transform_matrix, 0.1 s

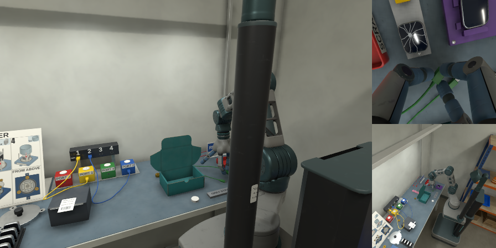R 455 -206 43, -11 -6 -99, -50 87 0, 13, tips 0 -13 158, 25 0 157, 0 19 160, -128 0 134. Base. Camera -309 400 543, 86 -44 -27, -45 -89 0
matrix: -0.861 -0.496 -0.109 0.455 -0.493 0.868 -0.058 -0.206 0.123 0.003 -0.992 0.043; gripper: 0.013; thumb: 0.000 -0.013 0.158; index: 0.025 0.000 0.157; middle: 0.000 0.019 0.160; ring: -0.128 0.000 0.134
base: 0.000 0.000 0.000

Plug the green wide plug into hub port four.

matrix: -0.861 -0.497 -0.109 0.455 -0.493 0.868 -0.058 -0.206 0.123 0.003 -0.992 0.054; gripper: 0.000; thumb: 0.000 0.008 0.145; index: 0.111 0.000 0.148; middle: 0.000 -0.016 0.136; ring: -0.122 0.000 0.140
